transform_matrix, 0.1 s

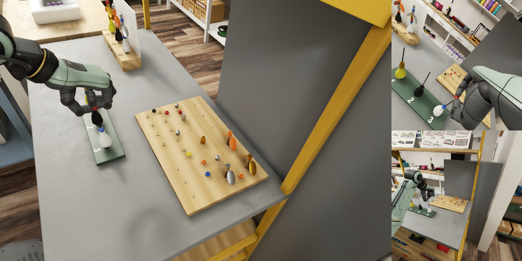R 531 -57 155, 2 0 -100, 100 -5 2, 0, tips 22 42 129, 25 68 130, 8 53 76, -13 51 67. Base. Camera 408 -553 570, 48 51 -72, 77 -64 6
matrix: 0.055 0.998 0.021 0.531 0.999 -0.055 0.001 -0.057 0.002 0.021 -1.000 0.155; gripper: 0.000; thumb: 0.022 0.042 0.129; index: 0.025 0.068 0.130; middle: 0.008 0.053 0.076; ring: -0.013 0.051 0.067
base: 0.000 0.000 0.000

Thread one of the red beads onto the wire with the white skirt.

matrix: 0.055 0.998 0.022 0.531 0.998 -0.055 0.000 -0.057 0.001 0.022 -1.000 0.130; thumb: 0.023 0.048 0.126; index: 0.026 0.062 0.128
base: 0.000 0.000 -0.001
